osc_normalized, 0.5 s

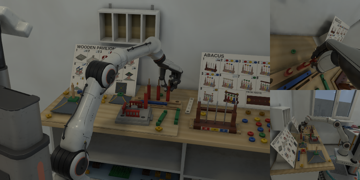R 807 -66 102, 0 0 -100, 86 -51 0, 9, tips 22 51 176, 34 83 178, 8 80 177, -14 57 88, -30 56 80. Base. Camera -636 -694 751, 79 46 -39, 51 -86 1

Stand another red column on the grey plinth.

[-0.218, 0.146, 0.383, 0.000, -0.001, 0.031, 1.00, 0.000, 0.000, 0.000, 0.000, 0.000, 0.000, 0.000, 0.000, 0.000, -0.002, 0.008, -0.034, -0.005, 0.009, -0.025, 0.000, 0.000, 0.000]
